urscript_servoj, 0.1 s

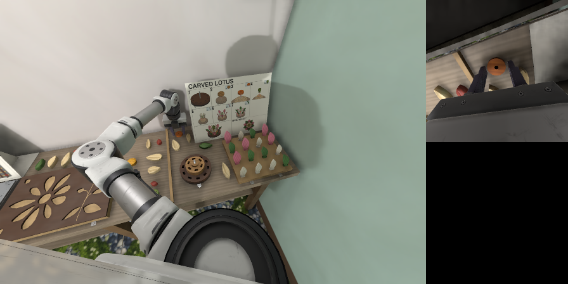R joints -70 91 96 81 90 81 150, 768 292 819, 6 2 -100, 31 -95 0, 46. Torso joints 599. Base. Camera 247 13 1387, 64 10 -76, 16 -99 0
servoj([-1.2175, 1.5846, 1.6826, 1.4210, 1.5678, 1.4104, 2.6166])
rq_move(148)
set_torso([0.599])
set_base([0.000, 0.000, 0.0000])

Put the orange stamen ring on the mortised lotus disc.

servoj([-1.2166, 1.5798, 1.6876, 1.4203, 1.5729, 1.4048, 2.6158])
rq_move(180)
set_base([0.000, 0.000, 0.0001])
